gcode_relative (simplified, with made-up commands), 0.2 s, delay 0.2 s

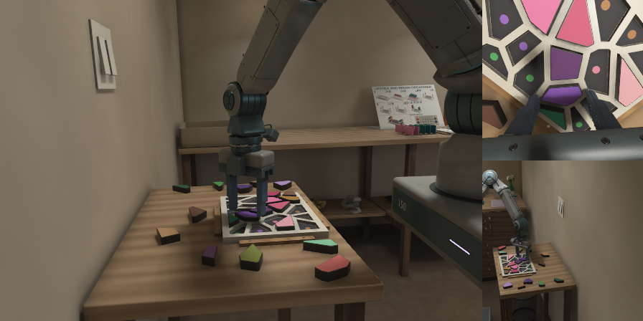R 490 -85 41, 1 0 -100, -80 60 -1, 62. Base. Camera 494 641 288, 1 -98 -20, -100 0 -3

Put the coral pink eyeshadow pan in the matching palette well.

G91 G1 X-24.1 Y41.2 Z5.8 A0.0 B0.2 C11.0 S62.4
